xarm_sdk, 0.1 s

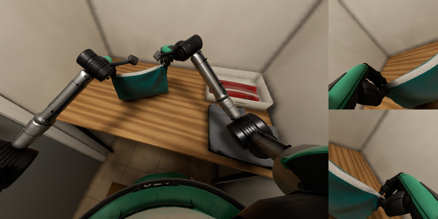R 612 -93 215, 32 10 -94, 90 27 33, 0, tips 17 44 122, 22 60 125, 3 58 125, -12 53 121, -28 56 109. L 544 149 220, 32 10 -94, -91 -26 -34, 0, tips 18 -45 122, 21 -60 127, 4 -56 126, -13 -49 121, -28 -52 109. Base. Head -7 49. Camera 101 -31 529, 59 -7 -80, -12 -99 -1
right.set_servo_cartesian([611.9, -93.1, 215.0, 160.7, -0.2, 106.8])
right.set_gripper_position(0)
right.move_thumb(17.3, 44.3, 122.0)
right.move_index(22.5, 59.9, 125.1)
right.move_middle(2.9, 58.4, 125.0)
right.move_ring(-12.3, 53.1, 121.3)
right.move_little(-27.6, 55.7, 109.3)
left.set_servo_cartesian([544.3, 148.7, 219.6, -160.3, 0.5, -73.9])
left.set_gripper_position(0)
left.move_thumb(17.6, -45.4, 122.2)
left.move_index(21.5, -60.1, 126.9)
left.move_middle(4.5, -55.6, 125.5)
left.move_ring(-12.8, -49.1, 121.4)
left.move_little(-28.0, -51.8, 109.4)
base.move(0.0, 0.0, 0.0)
head.move(-6.8, 48.8)

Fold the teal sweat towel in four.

right.set_servo_cartesian([633.1, -86.0, 232.8, 158.7, -0.4, 107.1])
right.move_thumb(20.8, 76.2, 102.3)
right.move_index(19.8, 38.1, 115.8)
right.move_middle(4.5, 48.1, 120.0)
right.move_little(-27.5, 55.7, 109.3)
left.set_servo_cartesian([563.9, 155.2, 236.4, -158.5, 0.3, -74.0])
left.move_thumb(20.9, -78.2, 102.2)
left.move_index(19.5, -32.2, 114.2)
left.move_middle(4.9, -44.8, 119.7)
left.move_ring(-12.8, -49.4, 121.4)
left.move_little(-27.9, -51.8, 109.4)
